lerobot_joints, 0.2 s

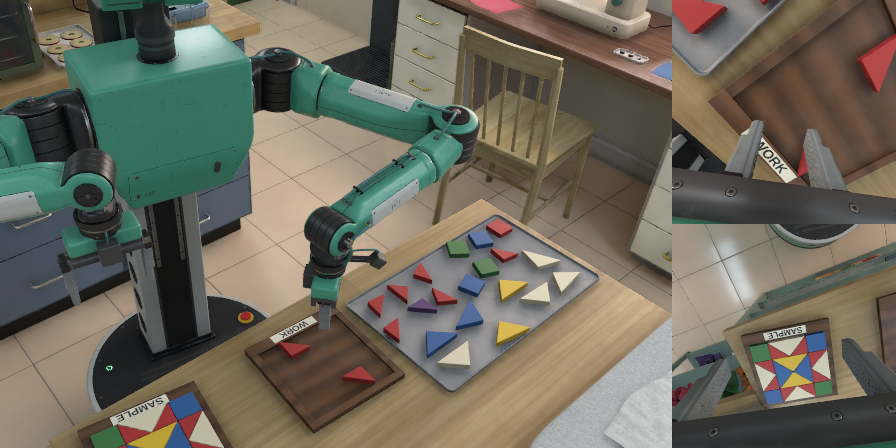R joints 105 56 -86 126 -74 98 -109, 443 -234 1041, 0 0 -100, 0 100 0, 110. L joints 85 39 -95 114 83 -84 -53, 510 135 854, 0 0 -100, 78 -62 0, 41. Torso joints 572. Base. Camera 1350 -375 1853, -67 41 -62, 50 86 4
{"right_j1.pos": 104.8, "right_j2.pos": 56.5, "right_j3.pos": -86.4, "right_j4.pos": 125.7, "right_j5.pos": -74.0, "right_j6.pos": 98.0, "right_j7.pos": -109.4, "right_grip.pos": 100, "left_j1.pos": 85.4, "left_j2.pos": 39.0, "left_j3.pos": -95.1, "left_j4.pos": 113.6, "left_j5.pos": 83.2, "left_j6.pos": -83.9, "left_j7.pos": -53.4, "left_grip.pos": 37, "t1.pos": 572.4, "forward.pos": 0.0, "left.pos": 0.0, "turn_left.pos": 0.0}

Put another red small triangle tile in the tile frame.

{"right_j1.pos": 104.8, "right_j2.pos": 56.5, "right_j3.pos": -86.4, "right_j4.pos": 125.7, "right_j5.pos": -74.0, "right_j6.pos": 98.0, "right_j7.pos": -109.4, "right_grip.pos": 100, "left_j1.pos": 86.0, "left_j2.pos": 47.3, "left_j3.pos": -95.6, "left_j4.pos": 116.1, "left_j5.pos": 83.6, "left_j6.pos": -83.3, "left_j7.pos": -60.1, "left_grip.pos": 37, "t1.pos": 572.6, "forward.pos": 0.0, "left.pos": 0.0, "turn_left.pos": 0.0}
